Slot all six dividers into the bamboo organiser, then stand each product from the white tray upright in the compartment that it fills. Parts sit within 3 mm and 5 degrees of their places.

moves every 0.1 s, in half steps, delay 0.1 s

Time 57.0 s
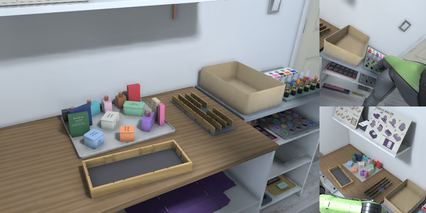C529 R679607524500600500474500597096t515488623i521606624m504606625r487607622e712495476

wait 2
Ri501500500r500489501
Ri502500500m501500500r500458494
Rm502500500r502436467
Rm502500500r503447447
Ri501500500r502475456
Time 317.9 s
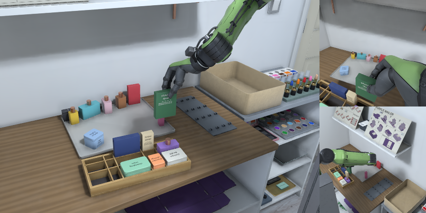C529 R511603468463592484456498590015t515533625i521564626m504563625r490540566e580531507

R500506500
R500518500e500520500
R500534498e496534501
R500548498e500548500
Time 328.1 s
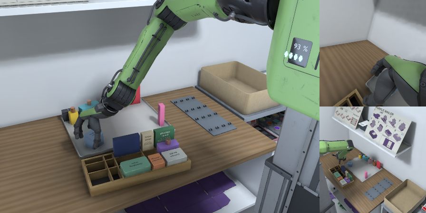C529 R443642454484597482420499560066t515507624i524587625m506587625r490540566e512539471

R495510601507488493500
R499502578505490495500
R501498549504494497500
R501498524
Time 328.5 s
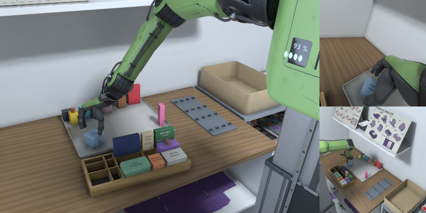C529 R442643473491598484415500553066t515506624i524587625m506587625r490540566e511537472

R501500506502500500500
R500500500
hold
hold
R500510500e500510500
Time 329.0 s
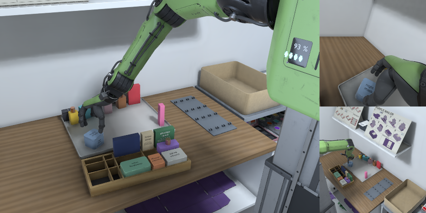C529 R442643475491598485415500553066t515506624i524587625m506587625r490540566e511537472

R502526498e500526500
R500540498e500540500
R498540500e498540500
R498530500e498530500
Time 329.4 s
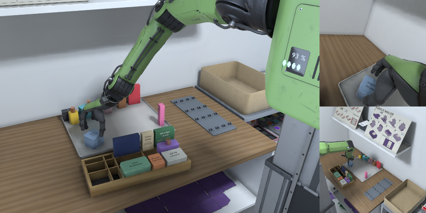C529 R443648475491598485415500553066t515506624i524587625m506587625r490540566e512542472

hold
hold
hold
R502500500
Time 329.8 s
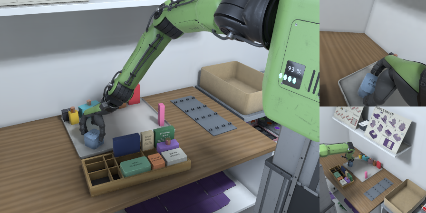C529 R442652475491598485415500553066t515506624i524587625m506587625r490540566e511546472

hold
Rt502510501i497494500m498495500
hold
Ri498494500m498495500
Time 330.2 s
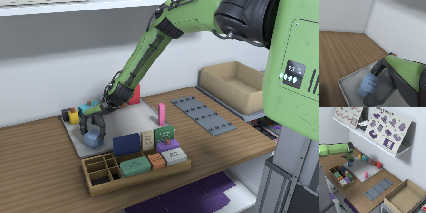C529 R442652475491598485415500553063t515508624i523586625m506586625r490540566e511546472

Rt500505500i500495500m499495500
Rt500504499i500494500m500495500
Ri500493500m500495500
Rm500495499
Ri500493499m500494499
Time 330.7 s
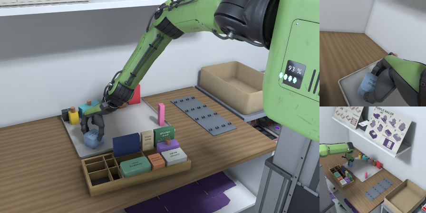C529 R443652475491598485415500553051t517514625i521580626m504580626r490540566e511546472

Rm500494499
hold
hold
R500498500
R500488500e500488500
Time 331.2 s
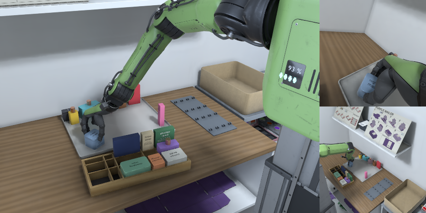C529 R443652475491598485415500553050t517512624i521577625m504577625r490540566e511546472

R500472498e500472500
R502456498e494454499
R502448500e492446500
R502452500e498452500
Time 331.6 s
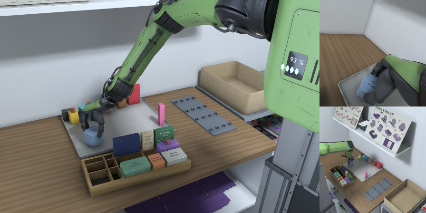C529 R442647475491598485415500553050t517512624i521577625m504577625r490540566e511541472

R502464500e506470501
hold
R500496500
hold
